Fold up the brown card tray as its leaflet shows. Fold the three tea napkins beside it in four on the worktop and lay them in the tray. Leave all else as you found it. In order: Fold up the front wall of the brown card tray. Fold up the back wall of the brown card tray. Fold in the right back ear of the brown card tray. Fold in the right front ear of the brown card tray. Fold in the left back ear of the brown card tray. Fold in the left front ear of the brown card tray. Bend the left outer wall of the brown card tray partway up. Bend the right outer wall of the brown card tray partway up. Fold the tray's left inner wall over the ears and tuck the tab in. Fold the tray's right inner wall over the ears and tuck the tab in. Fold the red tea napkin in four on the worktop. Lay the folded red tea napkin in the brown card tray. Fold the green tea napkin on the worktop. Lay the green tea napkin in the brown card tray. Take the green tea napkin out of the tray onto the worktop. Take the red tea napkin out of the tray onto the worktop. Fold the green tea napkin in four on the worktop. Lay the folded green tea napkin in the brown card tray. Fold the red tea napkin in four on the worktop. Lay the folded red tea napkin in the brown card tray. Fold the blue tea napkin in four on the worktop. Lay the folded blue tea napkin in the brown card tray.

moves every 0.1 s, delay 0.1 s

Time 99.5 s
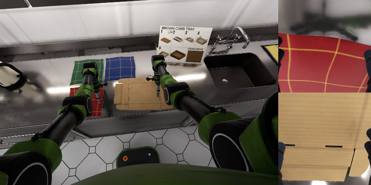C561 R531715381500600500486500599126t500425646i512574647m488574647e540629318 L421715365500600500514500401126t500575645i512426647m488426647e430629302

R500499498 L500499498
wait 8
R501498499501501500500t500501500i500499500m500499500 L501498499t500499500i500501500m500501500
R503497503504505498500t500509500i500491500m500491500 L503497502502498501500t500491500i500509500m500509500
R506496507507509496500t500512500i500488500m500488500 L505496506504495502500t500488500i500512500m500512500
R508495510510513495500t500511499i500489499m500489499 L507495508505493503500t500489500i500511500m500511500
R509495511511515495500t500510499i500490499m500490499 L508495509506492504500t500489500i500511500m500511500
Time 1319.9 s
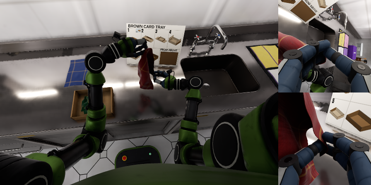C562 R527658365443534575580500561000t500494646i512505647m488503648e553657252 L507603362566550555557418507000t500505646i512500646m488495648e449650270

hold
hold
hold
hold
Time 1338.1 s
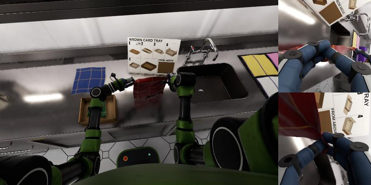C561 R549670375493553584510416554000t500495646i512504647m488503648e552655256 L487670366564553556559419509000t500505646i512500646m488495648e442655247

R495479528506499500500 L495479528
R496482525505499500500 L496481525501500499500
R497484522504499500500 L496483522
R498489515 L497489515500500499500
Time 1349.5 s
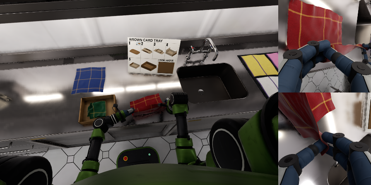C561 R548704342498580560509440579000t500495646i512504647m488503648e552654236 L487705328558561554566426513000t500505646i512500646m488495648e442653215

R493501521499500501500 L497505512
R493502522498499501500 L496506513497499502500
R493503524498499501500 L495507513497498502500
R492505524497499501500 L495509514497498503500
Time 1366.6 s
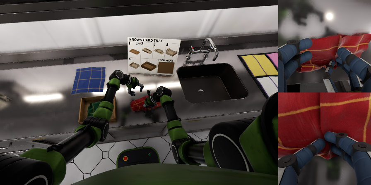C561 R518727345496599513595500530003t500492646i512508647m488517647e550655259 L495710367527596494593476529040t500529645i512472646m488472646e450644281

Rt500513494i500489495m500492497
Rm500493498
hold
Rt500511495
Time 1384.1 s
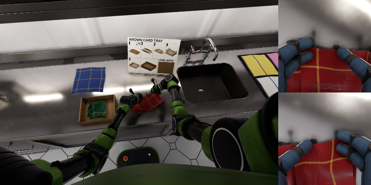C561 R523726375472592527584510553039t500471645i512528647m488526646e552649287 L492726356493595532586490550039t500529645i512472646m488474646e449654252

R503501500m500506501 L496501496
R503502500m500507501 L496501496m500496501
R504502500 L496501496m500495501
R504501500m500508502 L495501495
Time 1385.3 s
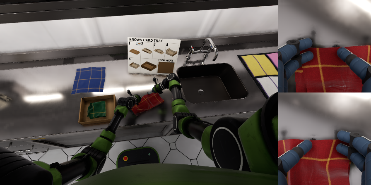C561 R526726376472592527584510553039t500471645i512528647m488526646e553648289 L489726353493595532586490550039t500529645i512472646m488474646e447654249

Lm500490502
R501502499
Rm500511502 Lm500490502
hold
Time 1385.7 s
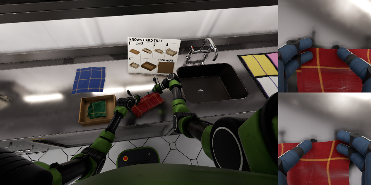C561 R526726377472592527584510553040t500471645i512528647m488527646e553648289 L488726353493595532586490550039t500529645i512472646m488473646e447654248

Rm500512502 Lm500490502
hold
Lm500490502
Rm500512502 Lm500489502
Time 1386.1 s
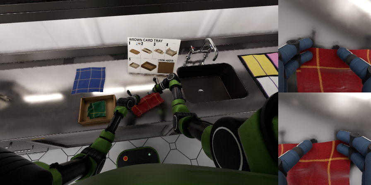C561 R526726377472592527584510553040t500471645i512528647m488527646e553648289 L488726353493595532586490550039t500529645i512472646m488473647e447654248

hold
Rt500499501i500501500m500513502
R501501499t500497500i500503500m500516501 L499501498
R501499499m500517501 L498499498
R501497499m500516501 L498497498500500499500
R501495499 L498495498m500490501
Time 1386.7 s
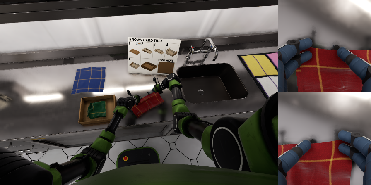C561 R526726377472592527584510553045t500469645i512530647m488532646e553648289 L488726353493595532586490550040t500529645i512472646m488472647e447654248

R500494498500500499500 L498493498
R500492497m500504500 L498491499500500498500m500496500
R499491496499499498500m500494500 L499490499m500506499
R499490495499500498500m500489499 L499489499500500498500m500509499
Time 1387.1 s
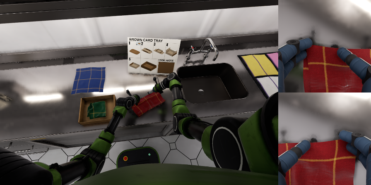C561 R526724376472592527584510553052t500468645i512531647m488544647e553648288 L488724352494595531586489550045t500529645i512472646m488463648e446655246

R498489492498500496500m500489499 L499490499499500498500
R497489487497500495500 L498490500499501497500
R494487479495500493500 L498490501499501496500
R491486472493501492500 L498489502498501496500
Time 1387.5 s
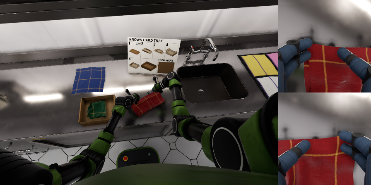C561 R526721374475594525584508553047t500468645i512531647m488532646e552649285 L487721352496595531586487550041t500529645i512472646m488471647e446655246

R489487466491501490500 L498489502498501496500
R487488463491502490500 L497489503497501495500
R487492463491502490500 L497489504497501495500
R487496464492502491500 L497489506496501494500
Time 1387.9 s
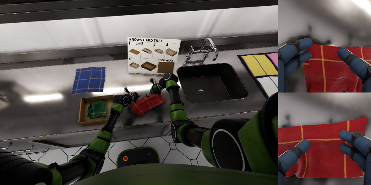C561 R523717365485597517585504552046t500468645i512531647m488531646e550652279 L487718353501596529586485549040t500529645i512472646m488471647e446655247

R488501466493502492500 L497490507495502494500
R488505466493502492500 L497491507495502493500
R489508469494503493500 L497492508494503493500
R490509473495502494500 L498492508495503493500
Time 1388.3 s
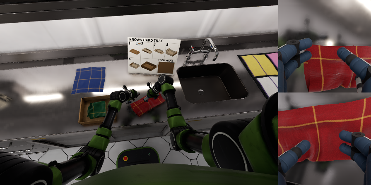C561 R520717354494599509587500549046t500468645i512531647m488531646e549653272 L486715355508597524585481549040t500529645i512472646m488471647e446654250

R492509480496502496500 L498492508494503493500
R495509487 L498493508494503493500
R497509494498501499500 L497493509495502493500
R499509497498500499500 L497495508495502494500
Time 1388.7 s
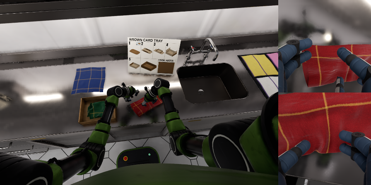C561 R517720347500600504588498548046t500468645i512531647m488531646e549654268 L486713358516597518585478547040t500529645i512472646m488471647e446653255

R500508499 L498496507495502494500
R500507499 L498496507495503494500
R500507499 L498496507496503494500
R500508499 L498496506496503495500
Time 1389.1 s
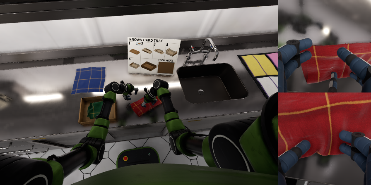C561 R517723346501600503588498548046t500468645i512531647m488531646e548654269 L485712360523597512585475547040t500529645i512472646m488471647e446652260

R500506499 L498497505497502496500
R500504499
hold
hold
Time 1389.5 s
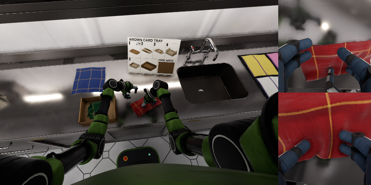C561 R517725346501600503588498548046t500468645i512531647m488531646e548654269 L485711362527596508585472545040t500529645i512472646m488471647e445651264

hold
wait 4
R503500500
R504500501
R506500502
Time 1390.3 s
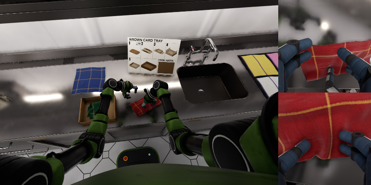C561 R518725346501600503588498548046t500468645i512531647m488531646e548654269 L485711362528596507585472545040t500529645i512472646m488471647e445651265

R505500502500500499500
R504501501
R503502501
R502502500
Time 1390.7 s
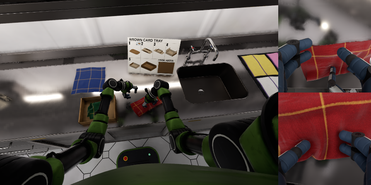C561 R519726347502600503588497548046t500468645i512531647m488531646e548654270 L485711362528596507585472545040t500529645i512472646m488471647e445651265

R501502499
hold
hold
hold
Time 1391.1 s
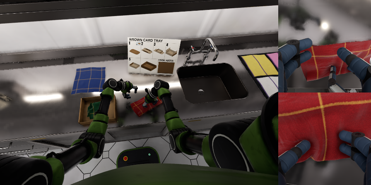C561 R520726347502600503588497548046t500468645i512531647m488531646e548653270 L485711362528596507585472545040t500529645i512472646m488471647e445651265

L500499499
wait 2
R500500499
R500502499
R500503499
R500504500
R500504500
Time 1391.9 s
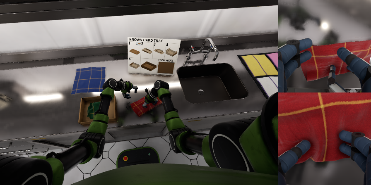C561 R520727347502600503588497548046t500468645i512531647m488531646e548653271 L485711362528596507585472545040t500529645i512472646m488471647e445651265

R500504499
R500504499
hold
R500503499t500499501
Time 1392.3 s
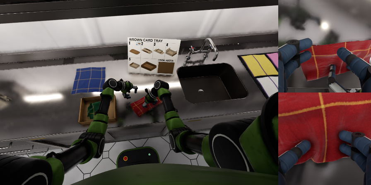C561 R519728348501600502588498548046t500469645i512531647m488531646e548653272 L485711363528596507585472545040t500529645i512472646m488471647e445651265

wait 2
R501503499500501500500
Rt500498501
hold
R500502499500500500500t500498502
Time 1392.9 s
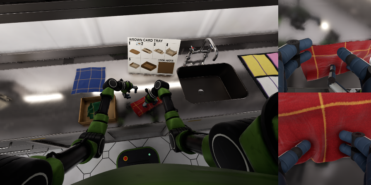C561 R519727348500600502588499547046t500468645i512531647m488531646e548653272 L485711363528596507585472545040t500529645i512472646m488471647e445651265

R500503499
hold
hold
hold
R500503499500500500500t500497500
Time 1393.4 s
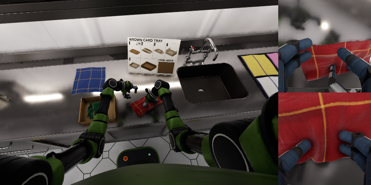C561 R519727348500600501588500547046t500469646i512531647m488531646e548653272 L485711363528596507585472545040t500529645i512472646m488471647e445651265

R500503499500500501500
R500503499499500501500
hold
hold
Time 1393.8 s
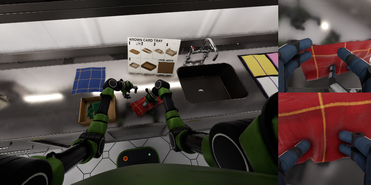C561 R519727348499600501588501547047t500467646i512531646m488531646e548653272 L485711363528596507585472545040t500529645i512472646m488471647e445651265

Rm500500501
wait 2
Rt500509499i500492500m500492500
Rt500513499i500488500m500488500
Rt500513500i500488500m500488500
Rt500502500i500498500m500499500
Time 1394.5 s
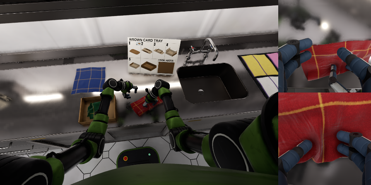C561 R519727348499600501588501547040t500471646i512527646m488528646e548653272 L485711363528596507585472545040t500529645i512472646m488471647e445651265

Rt500506498i500496499m500496499
Rt500510497i500492498m500493498
R501503499t500511497m500492498
Rt500507498i500494499m500494499
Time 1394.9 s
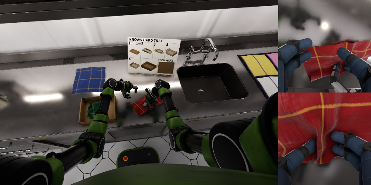C561 R519728348499600501588501547018t500483644i512518645m488518645e548653272 L485711362528596507585472545040t500529645i512472646m488471647e445651265

R500502499t500505499i500495500m500495500
R500502498i500496500
hold
R500503498t500500501i500499501m500499501
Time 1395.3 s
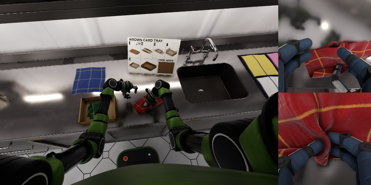C561 R519728348499600501588501547005t500490642i512511644m488511644e548653272 L485711362528596507585472545040t500529645i512472646m488471647e445651265

Rt500499501i500501501m500501501
Rt500498501
Rt500498501i500502501m500502501
Rt500497501
Rt500497502m500503502
Ri500503502
Rt500497502
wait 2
Rt500501500i500500501m500500501
R500503498t500504499i500497500m500497500
Rt500507497i500495498m500495498
R500502498t500507497i500495498m500495498
Ri500495498
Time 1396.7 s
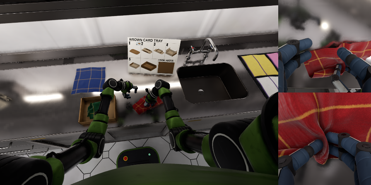C561 R520728348499600501588501547003t500490644i512510645m488510645e548653273 L485711363528596507585472545040t500529645i512472646m488471647e445651265

Rm500496499
R500502498
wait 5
R500502498503500502500 L502500500499500501500t500503500i500497500m500498500
R500500498506500503500 L504500501
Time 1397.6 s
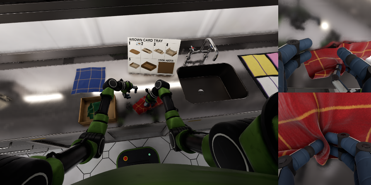C561 R519728348499600501588501547002t500490643i512509645m488509645e548653272 L485711362528596507585472545040t500529645i512472646m488471647e445651265

R501499498508500504500 L507500502499499502500
R501498498509499504500 L508500502499499503500
R501497498510499505500 L510500502499499504500
R500497498511499505500 L511501502498499504500
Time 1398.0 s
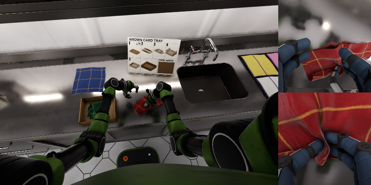C561 R520728348495600508588501548001t500491643i512509645m488509645e549654268 L487711363526597506585475546045t500532645i512469646m488470647e446650266

R500497497511499506500 L513501502498498504500
R500497498511499506500 L515502502498498505500
R501497498511499506500 L517503502498498505500
R501497498511499506500 L519503502498498506500
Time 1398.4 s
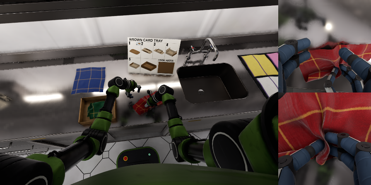C561 R519727348488597520587500549000t500492643i512509645m488509645e550655262 L491712364521598504585480548045t500532645i512469646m488470647e448649268

R501498498511499506500 L522504501498498506500
R501498498511498506500 L525505500498497507500
R500498498511498506500m500497499 L529506497498497508500
R500498498511498506500 L530507495498497508500
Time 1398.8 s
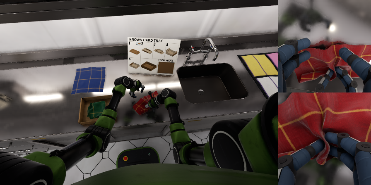C561 R520726348482593530586500550000t500492643i512509645m488508645e551655256 L497713365514599502585487551045t500532645i512469646m488470647e451648271

R500498498510499506500 L529508494499498508500
R501499498509499505500 L525509493499498507500
R500499498507499505500 L520509494499499506500
R500500498506499504500 L515508494
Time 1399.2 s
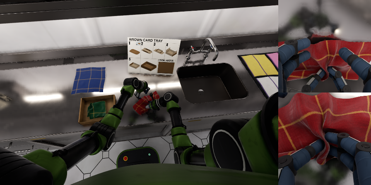C561 R519726347476589540586500552000t500492643i512509645m488508644e551655251 L506716363505600501585495553045t500532645i512469646m488470647e456646274

R500500498505499503500 L511509494499500503500
R499500498505499503500 L508508495500500503500
R499499499504499502500 L506508495
R499499499503499502500 L504507496500500502500
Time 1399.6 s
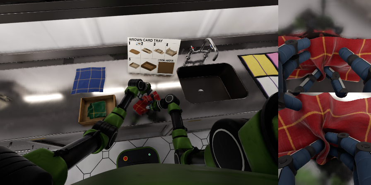C561 R519726347472585544585501553000t500492643i512509645m488508644e551655248 L510719362501600500585499553045t500532645i512469646m488470647e459645275

L502506496
L501503497
R500500499501500500500
hold
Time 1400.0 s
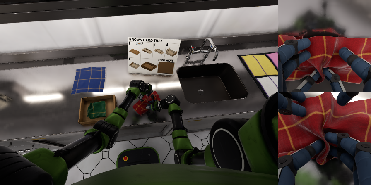C561 R519725347471584546585501553000t500492643i512509645m488508644e551655248 L511721361500600499584500554045t500532645i512469646m488470647e460645275

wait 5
L499500499
hold
hold
L499499499
hold
hold
